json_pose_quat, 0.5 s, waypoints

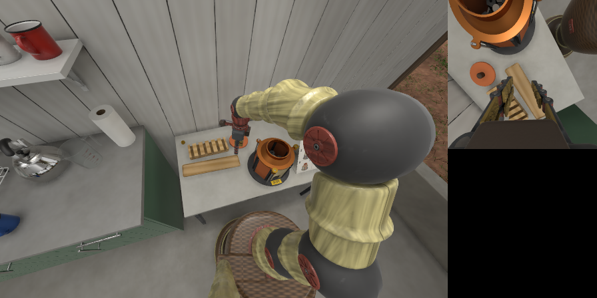R 484 133 262, 1 -2 -100, -97 24 -1, 44. Base. Camera 46 195 924, 54 1 -84, 3 -100 0
{"arm": {"position": [0.484, 0.133, 0.262], "rotation": [0.001, 0.615, -0.788, 0.010], "gripper": 0.044}, "base": [0.000, 0.000, 0.000]}

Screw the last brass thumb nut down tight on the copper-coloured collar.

{"arm": {"position": [0.552, 0.269, 0.211], "rotation": [-0.001, 0.827, -0.562, 0.006]}}
